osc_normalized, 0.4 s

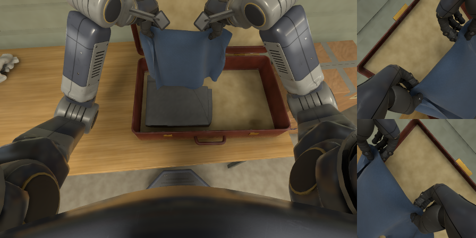R 512 -123 1148, 21 -1 -98, 94 29 19, 3, tips 16 44 122, 21 62 125, 4 62 124, -13 58 122, -28 59 109. L 528 52 1147, 21 -1 -98, -90 40 -20, 3, tips 17 -44 122, 21 -63 126, 4 -61 125, -13 -57 121, -28 -58 109. Base. Head -3 66. Camera 94 -8 1494, 40 -2 -91, -5 -100 0

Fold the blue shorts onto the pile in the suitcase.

[0.002, 0.003, -0.001, 0.000, 0.000, 0.000, 1.00, 0.000, 0.000, 0.000, 0.000, 0.000, 0.000, 0.000, 0.000, 0.000, 0.000, 0.000, 0.000, 0.000, 0.000, 0.000, 0.002, 0.003, -0.001, 0.000, 0.000, 0.000, 1.00, 0.000, 0.000, 0.000, 0.000, 0.000, 0.000, 0.000, 0.000, 0.000, 0.000, 0.000, 0.000, 0.000, 0.000, 0.000, -0.015, -0.274, -0.022, 0.000, 0.000]
